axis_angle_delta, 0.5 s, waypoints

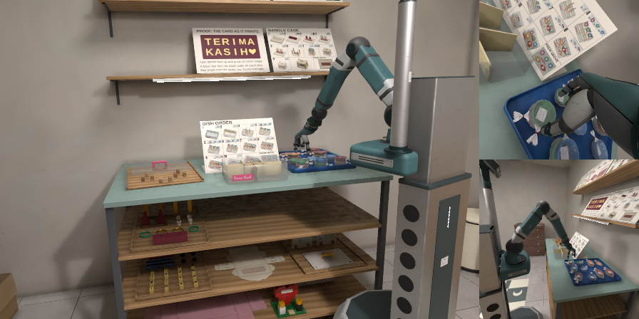R 608 30 103, -3 -2 -100, 100 6 -3, 49, tips 15 3 125, 15 91 126, 6 43 74. Base. Camera -766 1222 466, 84 -49 -22, -51 -86 -3

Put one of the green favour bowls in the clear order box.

position: -0.1 -0.1 -4.1; rotation: 0.81 0.09 0.58 0.2; gripper: 5.0; thumb: 0.0 0.0 0.0; index: 0.0 0.0 0.0; middle: 0.0 0.0 0.0
base: 0.0 0.0 0.0
